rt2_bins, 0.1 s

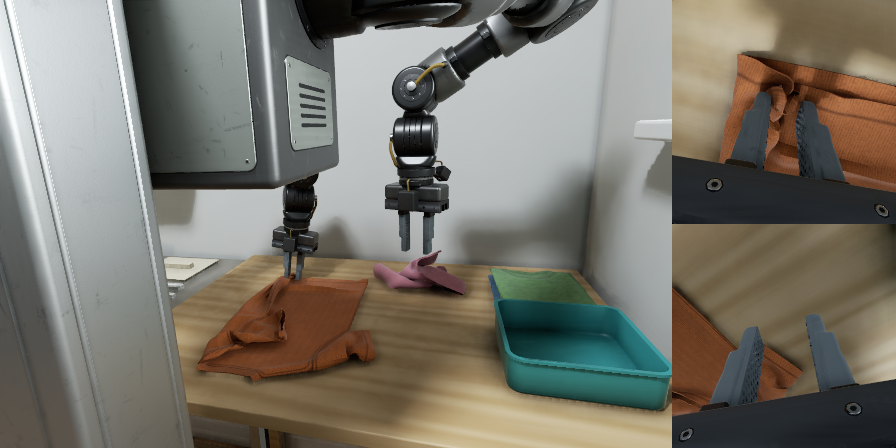R 430 -240 163, -1 -1 -100, -34 -94 1, 34. L 586 94 24, 0 15 -99, 0 -99 -15, 21. Base. Camera -300 -298 388, 93 28 -24, 28 -96 -5

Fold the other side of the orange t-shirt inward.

0 128 128 128 128 128 128 176 128 127 128 125 128 128 202 128 128 128
